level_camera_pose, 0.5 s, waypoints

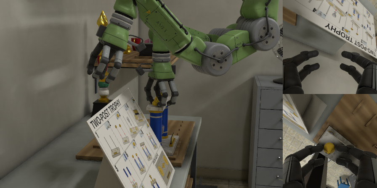R 66 323 1438, 0 100 0, -47 0 89, 30, tips 19 -23 130, 18 23 130, -18 23 130, -18 -23 130. L -116 187 1164, -38 92 -12, 31 1 -95, 54, tips 18 35 134, 18 -35 134, -18 -34 134, -18 35 134. Base. Camera 1270, 0 19 98, 100 0 0
R517581609500600500453500589030t500500500i500500500m500500500r500500500 L471547541462592488531501405054t500500500i500500500m500500500r500500500 B500500500

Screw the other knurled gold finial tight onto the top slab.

R515581611500600500420500560030i500501500
